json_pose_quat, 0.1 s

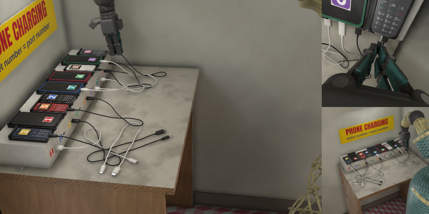R 797 -682 109, -11 2 -99, -32 -95 1, 8. Base. Camera 825 929 802, -11 -85 -52, -99 15 -4
{"arm": {"position": [0.797, -0.682, 0.109], "rotation": [0.002, -0.985, 0.164, 0.054], "gripper": 0.008}, "base": [0.000, 0.000, 0.000]}

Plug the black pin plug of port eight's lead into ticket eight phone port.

{"arm": {"position": [0.802, -0.685, 0.108], "rotation": [0.003, -0.985, 0.164, 0.054], "gripper": 0.000}}
